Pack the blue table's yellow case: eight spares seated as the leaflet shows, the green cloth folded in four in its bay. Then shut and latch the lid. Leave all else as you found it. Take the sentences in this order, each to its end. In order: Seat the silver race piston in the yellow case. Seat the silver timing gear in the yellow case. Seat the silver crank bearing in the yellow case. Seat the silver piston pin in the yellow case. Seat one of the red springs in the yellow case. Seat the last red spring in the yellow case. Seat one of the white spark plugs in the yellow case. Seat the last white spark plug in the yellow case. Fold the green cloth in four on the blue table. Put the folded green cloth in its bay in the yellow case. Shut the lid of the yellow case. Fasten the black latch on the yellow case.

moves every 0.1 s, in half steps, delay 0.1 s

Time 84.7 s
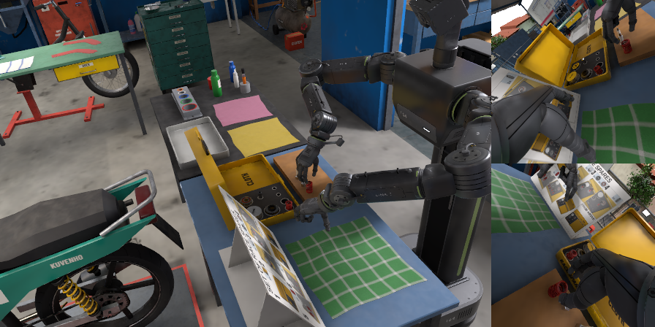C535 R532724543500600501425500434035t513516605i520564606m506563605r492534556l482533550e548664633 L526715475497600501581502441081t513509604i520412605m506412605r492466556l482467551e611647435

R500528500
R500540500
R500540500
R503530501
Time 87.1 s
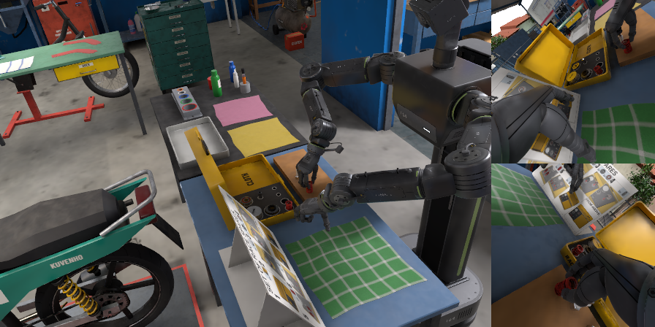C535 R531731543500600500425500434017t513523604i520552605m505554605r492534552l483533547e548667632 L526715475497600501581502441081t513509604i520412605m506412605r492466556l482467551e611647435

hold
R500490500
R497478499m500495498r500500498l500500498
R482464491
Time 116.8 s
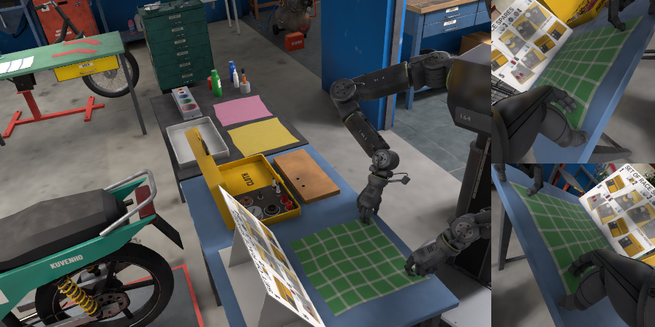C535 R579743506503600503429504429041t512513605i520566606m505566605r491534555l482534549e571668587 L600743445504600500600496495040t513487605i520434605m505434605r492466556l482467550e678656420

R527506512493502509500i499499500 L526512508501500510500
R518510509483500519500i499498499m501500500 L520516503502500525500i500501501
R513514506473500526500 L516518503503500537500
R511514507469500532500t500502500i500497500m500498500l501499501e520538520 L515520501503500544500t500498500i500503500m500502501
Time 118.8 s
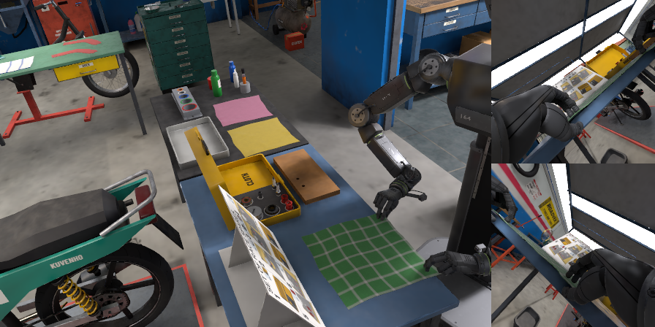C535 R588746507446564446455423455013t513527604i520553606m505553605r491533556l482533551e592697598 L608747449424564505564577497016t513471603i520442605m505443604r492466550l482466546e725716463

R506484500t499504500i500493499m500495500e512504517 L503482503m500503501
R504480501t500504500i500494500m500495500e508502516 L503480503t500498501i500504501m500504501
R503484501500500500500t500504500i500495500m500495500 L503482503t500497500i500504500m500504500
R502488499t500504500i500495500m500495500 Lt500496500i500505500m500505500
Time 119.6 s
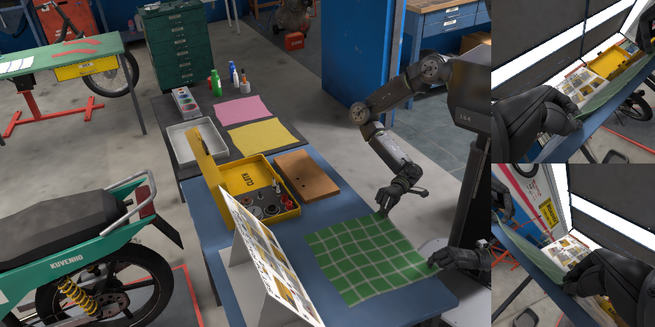C535 R589742507446564446454424454000t512532606i521542605m506544607r491533556l482533551e594698602 L609743450424564504564577497002t513467605i520453606m505453605r492467555l482467550e727715460

R501472502t501514496i497493498m499493496r500500498l500500499e510498518 L503472501t500495500i500506499m500505500
Rt502521492i496490496m498490494l501500498 L503482501t500494499i500507498m500506499
Rt503524490i495488495m498488493r500500497 Lt500492499i499507498m500507499
Rl501500498 Lt500492498i498504499m499504498
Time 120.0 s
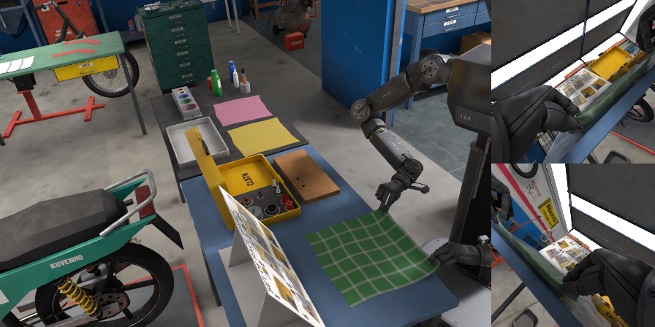C535 R589738507446564446454424454000t511533606i521540605m506544607r492533554l482533549e596697605 L609739450424564504564577497000t513467606i521457606m506456606r492467555l482467550e728713457

Ri495491496r500500497l501500498 Lt501484495i497507498m499507496r500499499l500500498
Lt502475491i495512495m498512494r500500497
Rr500500498l500500498 Lt503474490m498513493l501500498
Ri499489495r500500498l500500498 Lr500500498l501500498
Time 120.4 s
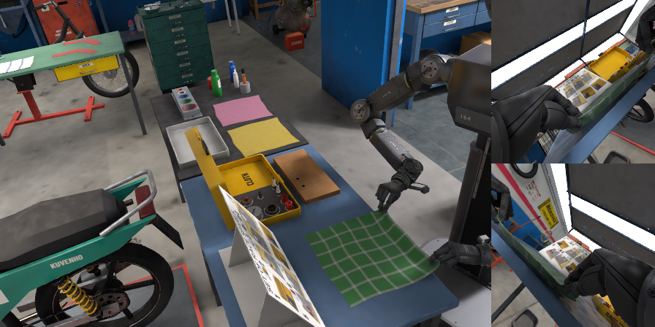C535 R589738507446564446455423455000t509534605i517541605m503543606r492533552l483533547e596697605 L609738450424564504564577497000t512466606i520456606m506457607r492466553l482467549e728713457

Rr500500498 Li498514494r500500498
Rr500500498l500500498 Lr500500498l500500498
Rr500501498 Lr500500498l500500498
Rl500501498 Lm497511494r500500498
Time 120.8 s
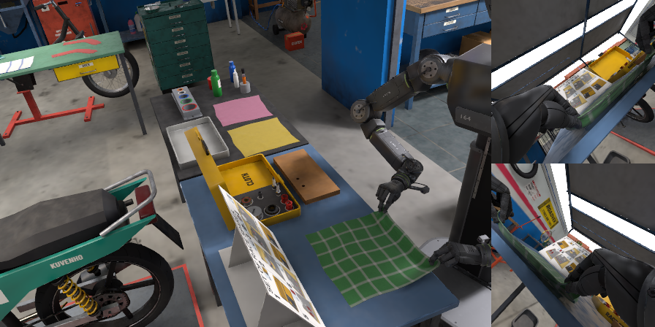C535 R589738507446564446455423455000t509534605i517541605m503543606r492533549l482533544e596697605 L609738450423564505564577497000t511466606i515456606m507458606r492466551l482467546e728713457

R501496502 L500496500r500500498l500500498
R493484498503498497500r500501499e499494509 L490484497499498498500r500499498
R483466495505498496500l500501499e496486518 L481464494500496494500l500499498
R464436489511494490500 L463434492500494487500
R450410484514492486500r500501499 L447404489500494481500r499499499
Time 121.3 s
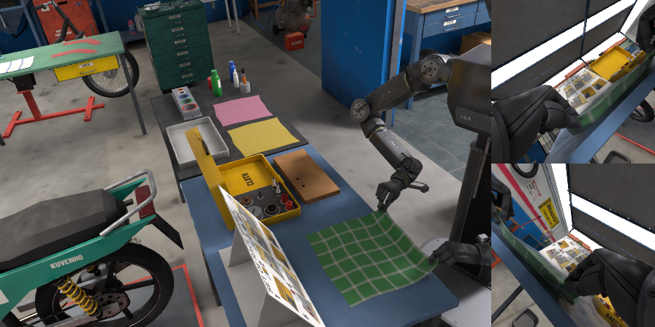C535 R588736506447566446454424453000t509534605i517541605m503543606r492535548l482534543e595697606 L607737450424565504565576497000t511467606i515456606m507458606r492466548l482467544e728712455

R437388478517490483500 L438386482500490475500l500499499
R434376475519488483500 L436378476500488470500
R434370475521488482500r499501500 L438376473499486468500r500499499
R434366477521488482500e441404495 L441374476499488468500
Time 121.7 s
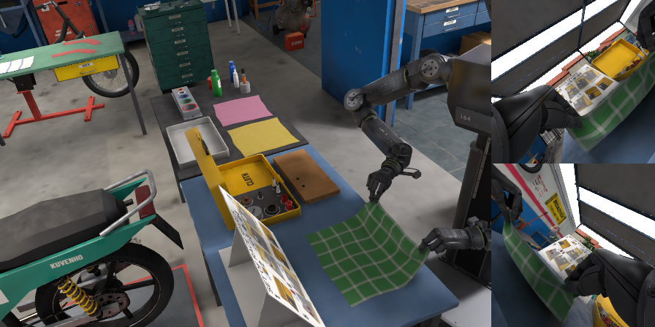C535 R579721503455574451450433445000t509534605i517541605m503543607r492535547l482535543e588687609 L597721448432573501573568500000t511467606i515456606m507458606r491465548l482465543e716693429

R434366477517490483500e448408491 L442372480499492473500
R434368477514492486500e455414486 L442370480500494477500
R434368477513494489500e462424482 L442368480500496481500
R435370478511496490500e466430476 L443368482500496483500
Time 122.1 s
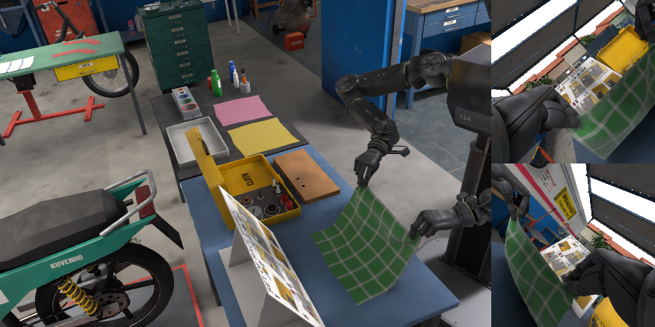C535 R568700499465583457448444435000t509534605i517541605m503543607r491536547l482535543e580672607 L588701443444583497583556505000t511467606i515456606m507458606r492464547l482465543e701671417

R434372477511496490500e468436469 L447370483501496485500
R436378474511496490500e470444462 L455374486501496485500
R439396460514490493500t505522491e468452446 L481394490505486485500
R442420444517482494500 L511420494508476487500
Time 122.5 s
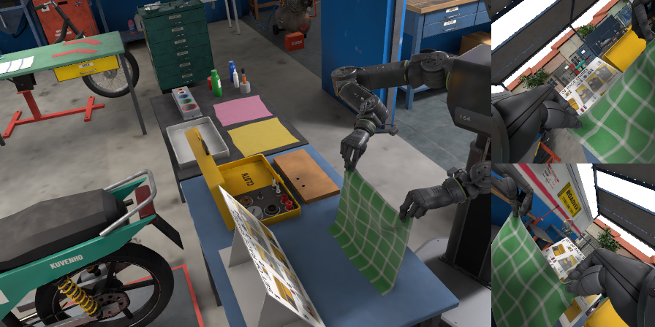C535 R557680495470588462447452431000t509534605i517541605m503543607r491536547l482535543e574661603 L579681440452588496587548507000t511467606i515456606m507458607r492464547l482465543e691653415

R447444428518476498500 L540444499512464487500
R449462416519472500500 L558462501514458486500
R456474405520470502500e480488431 L565472504516456486500e512472498
R461484397520470503500e479478382 L564482507516456486500e509474497
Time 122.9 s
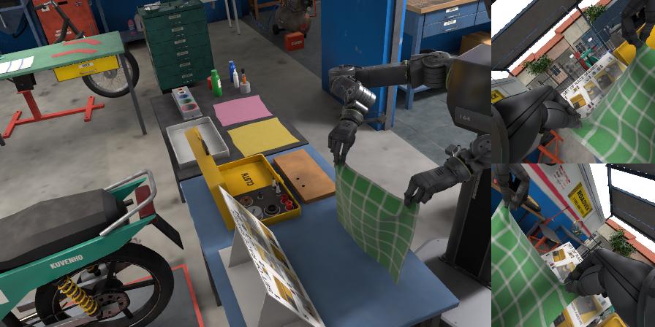C535 R547669485477592468454460420000t509534605i517541605m503543607r491536547l482535543e569655591 L582670439460591494588541524000t511466606i515456606m507458607r492464547l482465543e690645415

R472492385520472508500e487476367 L560490508519456487500e503478501
R481500375521474512500 L557498512519454489500e499474503
R490506370522474514500 L551502514520456491500e495468504
R495510372521476516500 L547506519520458491500e491462505
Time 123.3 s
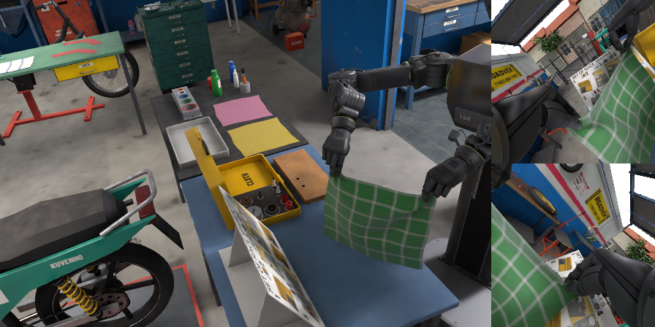C535 R542666468479594474469469410000t509534605i517541605m503543607r491536547l482535543e567651572 L592668441467594495582531549000t512466606i515456606m507458607r492464547l482465543e691641415

R502514380521474516500 L535508526519462489500e477454512
R508518391519474517500 L523510534519466487500e468444518
R513520400517472517500 L512512540518470485500e460432525
R513520406515472518500 L506510542516472486500e458426530
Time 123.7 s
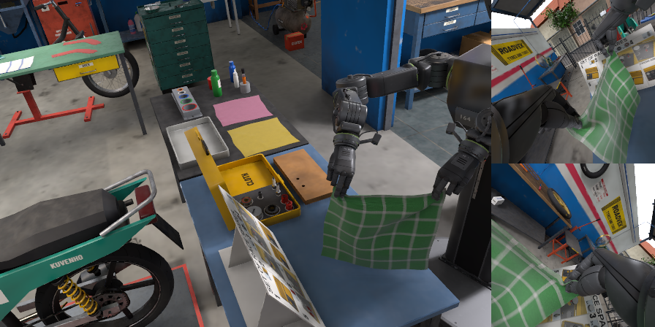C535 R541668448474595482485478404000t509534605i517541605m503543607r491536547l482535543e570648550 L598669444473596499570520569000t512467606i515456606m507458607r492464547l482465543e689634416

R514518421514476514500 L503510539514478486500e460432531
R513516440510482511500 L502506531511482488500e467448527
R511510464507490508500 L503504520e479470518
hold
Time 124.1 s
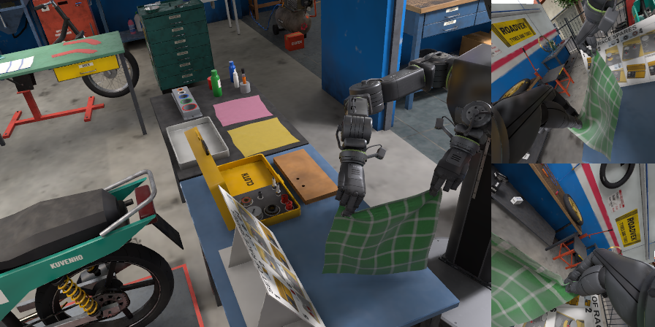C535 R543670434470594485501485401000t509534605i517540605m503543607r491536547l482535543e578645533 L599671450480598504561509579000t512466606i515456606m507458607r492464547l482465543e683623421

hold
R499502504 L502500506500500500500
R496512512 L498510513e489494506
R493526522 L495524523e479484514
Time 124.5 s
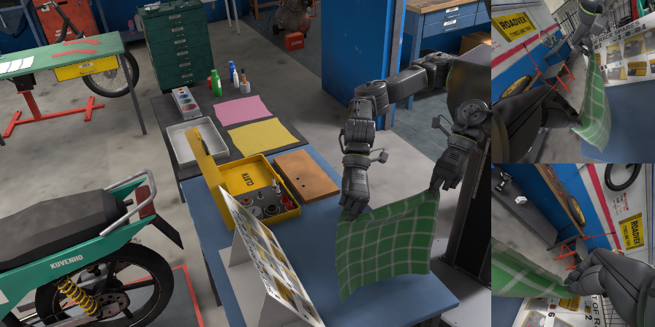C535 R544671432468594486503486401000t509534605i517540605m503543607r491536547l482535543e580645530 L599672451482598505559507581000t512466606i515456606m507458607r492464547l482465543e681622422

R487538536 L490536538e466474525
R483546553 L486542551e454464538
R478544569 L482540568e439454556
R472538584502500499500 L476534583501502497500e429448570
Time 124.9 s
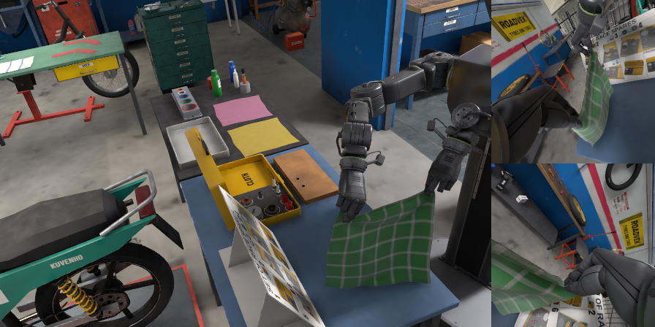C535 R542675436468594486503486401000t509534605i517540605m503543607r491536547l482535543e577648535 L598676456481598505558507581000t512466606i515456606m507458607r492464547l482465543e677618426

R469532594 L473528592503502497500e423448582
R469526598504500501500 L471524597e424462584
R468526601504500501500 L471524597e426484577
R469528598504500501500 L471526597504502499500e429506568
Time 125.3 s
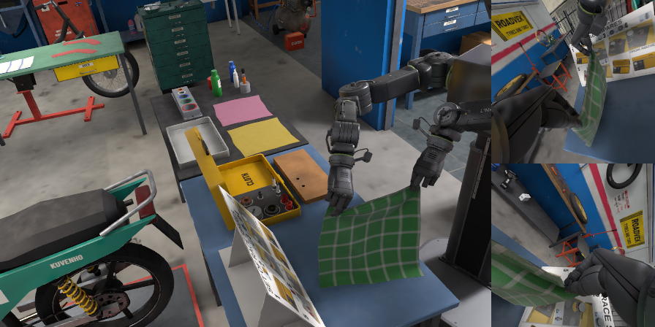C535 R537681449468594487503487401000t509534605i517540605m503543607r491536547l482535543e571652548 L593682469483598505558506581000t512466606i515456606m507458607r492464547l482465543e665609438

R470536595 L472532595e430514567
R473542590504500499500 L473540592504502499500e433518568
R473552586 L476550587504502499500e435534561
R476558581504500501500 L478558582e437562544
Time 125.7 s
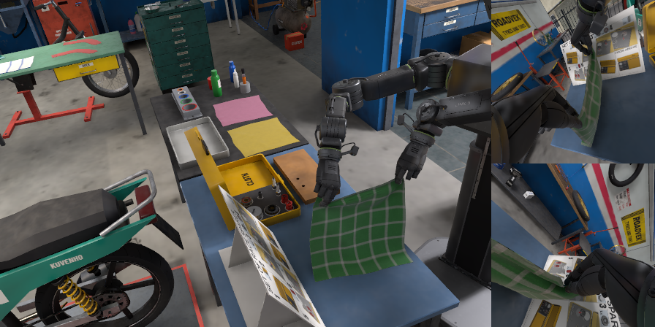C535 R532686464468594488504489401000t509534605i517540605m503543607r491536547l482535543e568655562 L588687483483598507558505581000t512466606i515456606m507458607r492464547l482465543e654610449

R476566576504500501500 L479564579504502499500e439592530
R477568574 L480568575e442610523
R477572574504502501500 L480570575504500499500e449608529
R477572574 L480570575504500499500e453596542
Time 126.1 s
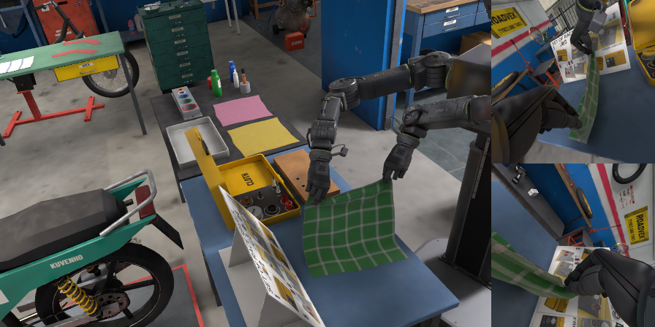C535 R528696477468594490504490401000t509534605i517540605m503543607r491536547l482535543e568659573 L583696496484598508559503581000t512466606i515456606m507458607r492464547l482465543e644621456

R479572573 L481570577
R480568571504500499500 L481568572504502499500
R483558561 L486558562
R487546547 L491544548
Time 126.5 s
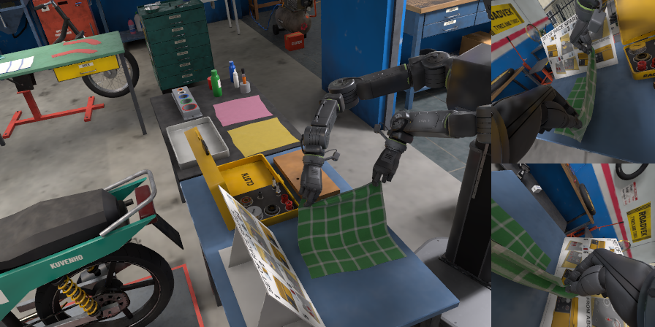C535 R524707488468594491503492400000t509534605i517540605m503543607r491536547l482535543e569663581 L579708508485599509558502581000t512466606i515456606m507458607r492464547l482465543e637635464

R493528528 L496526531
hold
hold
hold
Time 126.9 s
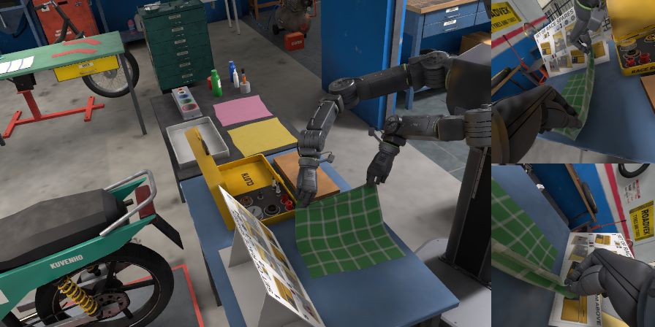C535 R522713494468594492503493400000t509534605i517540605m503543607r491536547l482535543e570665585 L578713513485598509559501581000t512466606i515456606m507458607r492464547l482465543e634640469

hold
hold
R506502492499502503500 L509502488500504500500e505508483
R510504480496504501500 L513504470498506501500e511510464
R514506461494508502500 L520506444497508503500e519514440
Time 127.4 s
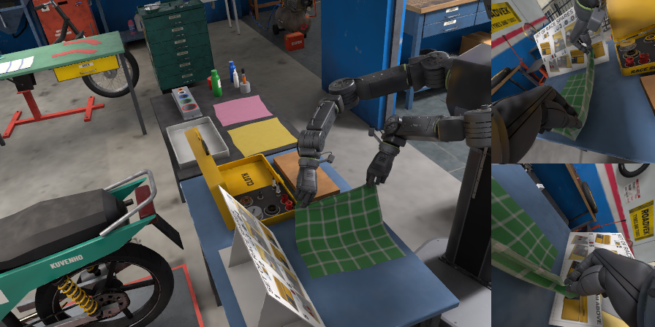C535 R522713494468594492503492400000t509534605i517540605m503543607r491536547l482535543e570665585 L578714513485598509559501581000t512466606i515456606m507458607r492464547l482465543e634640469

R517506445494510500500 L525506426497512503500e529518420
R517510435498514501500 L526510412498514501500e539530406
R517512428504514499500 L526512406503514497500e545516406
R516518424511514500500 L523518403508514493500e551496410
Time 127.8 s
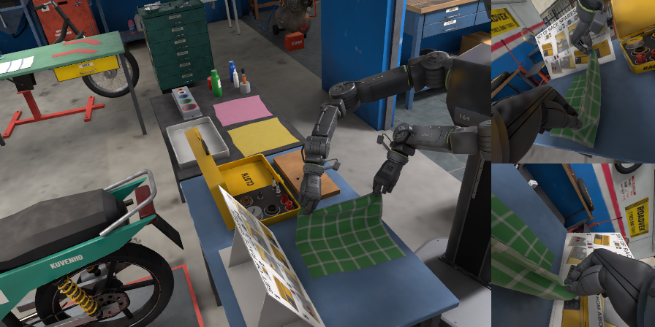C535 R524714485467594492497490401000t509534605i517540605m503543607r491536547l482535543e570667580 L581715501484598509564503577000t512466606i515456606m507458607r492464547l482465543e638642458

R514522425515512501500 L518524402513512489500e550492421
R511532424519510500500 L515534405514510486500e555510421
R512540426521506499500 L515540410516508486500
R511550430519504500500 L514552421516506486500
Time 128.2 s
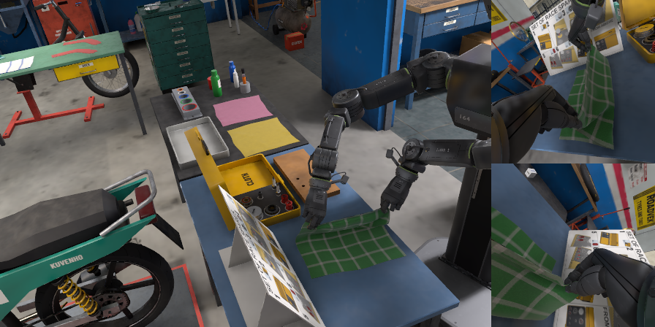C535 R526719474468595502491499400000t509534605i517540605m503543607r491536547l482535543e570668566 L583719486491598516568495573000t512466606i515456606m507458607r492464547l482465543e646642444

R514556438519502500500 L515560433514504486500
R510556452515502501500 L512560451511502490500
R510554467511500500500 L511558466507502491500
R505552479509500501500 L509554478506502494500
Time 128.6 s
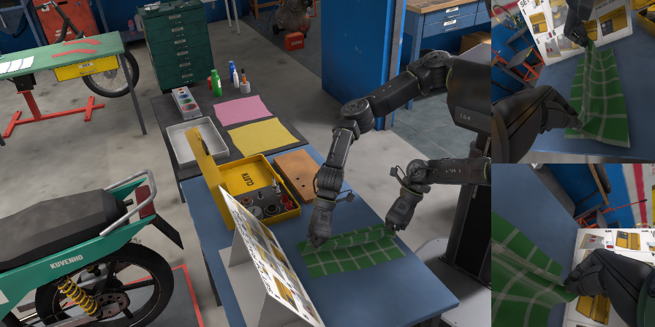C535 R527728464469594512489509401000t509534605i517540605m503543607r491536547l482535543e575669549 L585728476497597523568485571000t512466606i515456606m507458607r492464547l482465543e653648437

R506550487506500500500 L507554485504502494500e513554493
R503546490506500500500 L507550489505500496500
R504540492504500501500 L506544492505500496500t503475490
R503526497t505515494i501494497m502493495r500500501l500500501 L505530496t502482494i503510496m498506495r500500501l500500501
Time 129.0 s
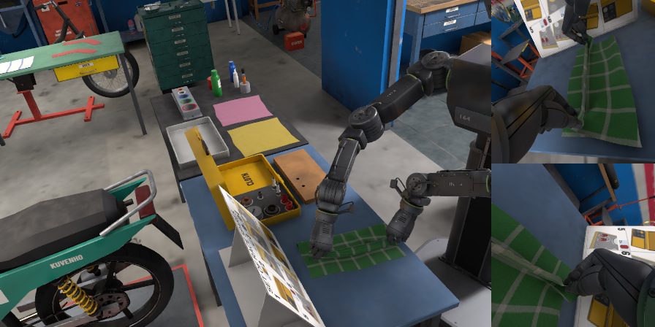C535 R528736461470594516489513401000t509534605i517540605m503543607r491536547l482535543e579672540 L585736473500597526568481571000t512466606i515456606m507458607r492464547l482465543e655655436

Rt504501498i502505500m502503498r501497503l500499503 Lt501497498i504501499m499496498r500502505l501501505
Rt503492499i503515501m502510498r500498507l501498506 Lt501508499i503491500m499490499l500501504
Rt502489500i501514501m500510499l501499504 Lt499510498i501490499m499489499r500501507l501502506
R503498503t501490500i500512500m500509500r500500504 L503500501500502500500t499511498i501490499m499491500
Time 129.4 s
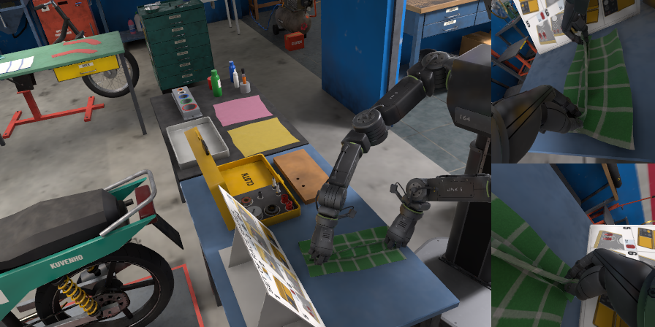C535 R528739461469594517489514402004t512531604i520548605m505549605r492534552l482533547e582673536 L586739472501596527568479571004t513468605i519452606m506451605r492466551l482466547e655658436

Rt500495500i500504499m500504500l500500501 Lt499506499i501495499m500496500
Ri499500500m500501500r500500502l500499502 Lt500502500i500499500l500500501
R504498501t500498500i500501500m500502500 L502498499t500503500i500497500m500497500
R507494489496500501500t500495500i500504500m500505500r500500501 L504494488497500503500t500504501i500496501m500495500
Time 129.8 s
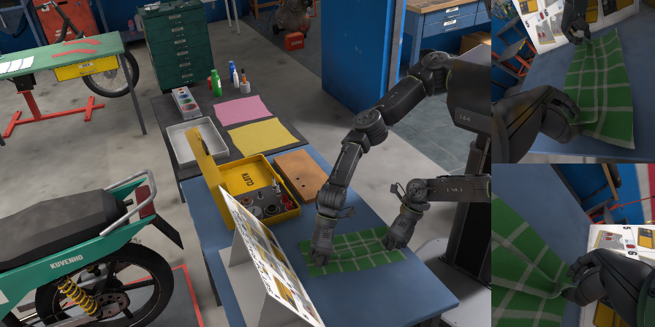C535 R528739461469594516489514402018t513524604i520555605m505555605r492534555l482533549e582673536 L586739472502596527568479570019t513477604i520445605m506445605r492466555l482467550e655658436

R510490473490500501500l500500501 L508490474492500507500i500496500
R513482459484500502500 L512486457487500511500
R517478452480500503500t500497500i500503500m500502500 L516480450486500514500t500502500i500498500
R518466455478498504500t500493500i500507500m500506500 L516468456484498516500t500507500i500493500m500494500
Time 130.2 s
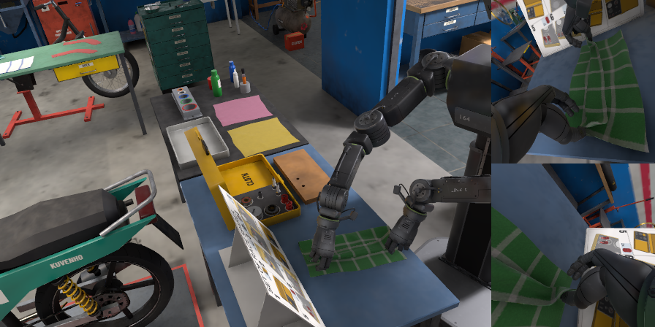C535 R528738456469594511489508401027t513520604i520559605m505560605r492534556l482532550e583673534 L587738468498597523569485571027t512481605i520441605m505440605r492466555l482467550e657657434

R520454465475496502500 L517454471483496517500
R524430485473490503500 L519432493481492517500e509466488
R532412508470490500500e448488593 L520416514480490520500e501456496
R550416533474498492500 L518420515481502517500
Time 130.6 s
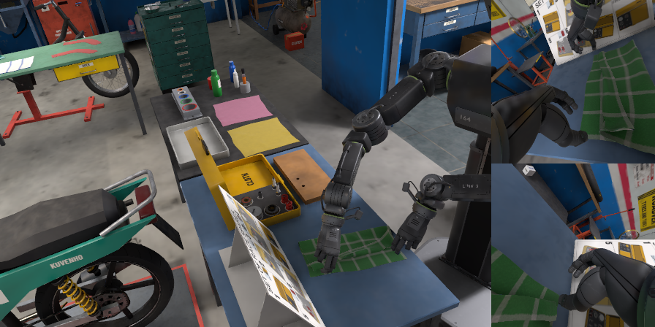C535 R531730450467594498492495400039t513513604i520566605m505565605r492534556l482532550e581673537 L589730463488598513568498574040t512487605i520434605m505435605r492466555l482467550e661654430

R568432554479508482500 L513440508484516514500
R587458571484518472500 L510468492487532511500
R596474580488524466500 L507486483488540508500
R603488580489526464500 L508496476490544508500
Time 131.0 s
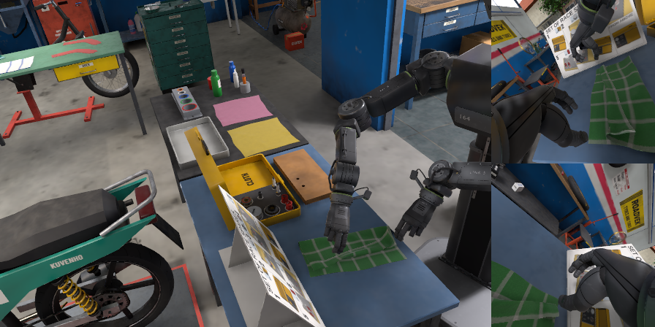C535 R542719458475596487487484402040t513513604i520566605m505565605r492534556l482532550e573672556 L591721464481598505574511567040t512487605i520434605m505435605r492466555l482467550e663648428

R607494575489526464500 L515500476489544506500e543486472
R612500560491526467500e504516558 L522502473491542505500e548486473
R619504543493522473500e513532548 L532504472492536503500e549484472
R627510523495520480500e519544523 L541506466494532500500
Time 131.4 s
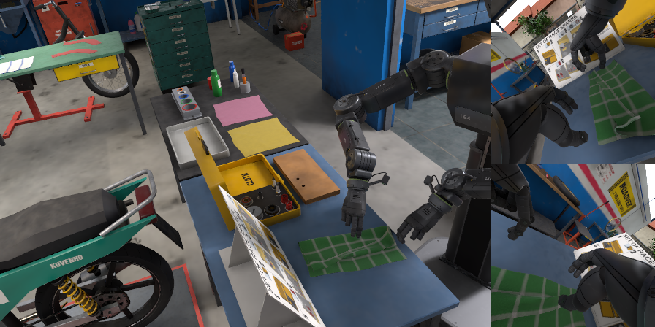C535 R559718469491598484469482407040t513513604i520566605m505565605r492534556l482532550e573676572 L593721460479598505587517546040t512487605i520434605m505435605r492466555l482467550e670646423

R632516508495518485500e526556501 L549506466496528499500
R631516498496518489500 L553508464496526499500e567502472
R623516493497516491500 L552508467496524499500e569510473
R599514492497512492500 L544508474496518499500e558514479
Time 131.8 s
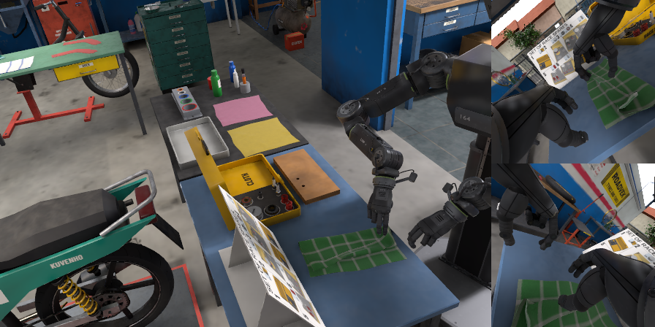C535 R580721470498598482458482411040t513513604i520566605m505565605r492534556l482532550e576684574 L600722454480598505593518531040t512487605i520434605m505435605r492466555l482467550e679644419

R572510494498508494500 L532504482497514499500e540508488
R544506497 L518502490
R520502502499502498500
hold
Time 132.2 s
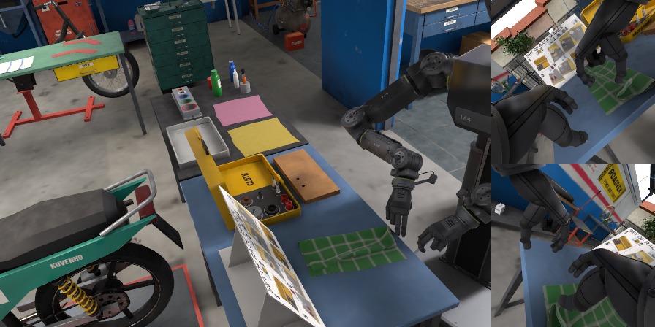C535 R591723469500598481454483413040t513513604i520566605m505565605r492534556l482532550e580690571 L605723451481598505596518524040t512487605i520434605m505435605r492466555l482467550e688645416

L503498501
hold
hold
B499502496
B498506483
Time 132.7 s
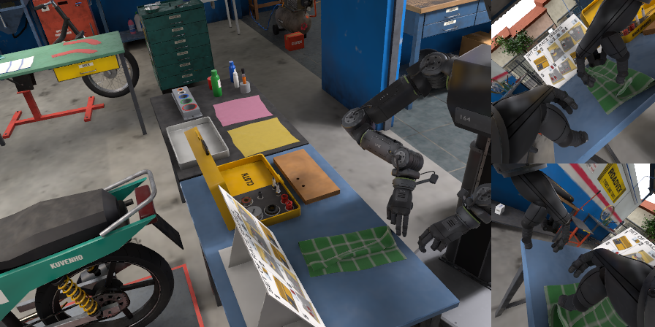C535 R592723469500598481453483413040t513513604i520566605m505565605r492534556l482532550e580690571 L605723451481598505596517524040t512487605i520434605m505435605r492466555l482467550e688645416

B495512464
B494518447
B492523437
B492524434
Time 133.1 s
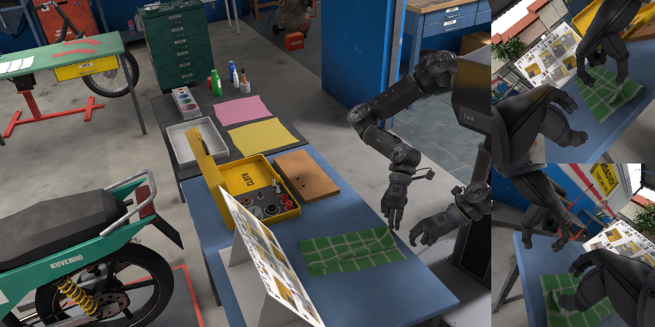C535 R589723478498598481444483419040t513513604i520566605m505565605r492534556l482532550e587690578 L600723458482598507598517513040t512487605i520434605m505435605r492466555l482467550e681645414

L502500499 B492522438
R502500499 B494518448
B496513463
B498506482
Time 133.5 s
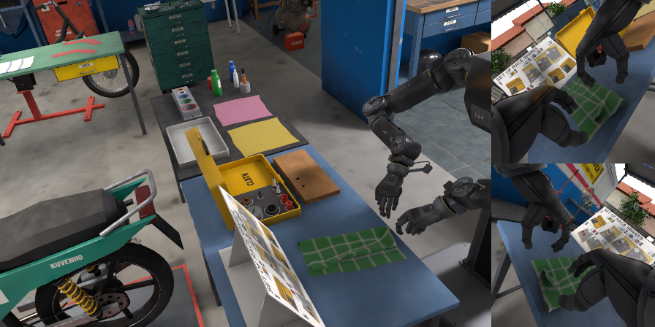C535 R587723490494598482431483429040t513513604i520566605m505565605r492534556l482532550e603690590 L595723468483598510598518496040t512487605i520434605m505435605r492466555l482467550e667645412

hold
hold
hold
hold
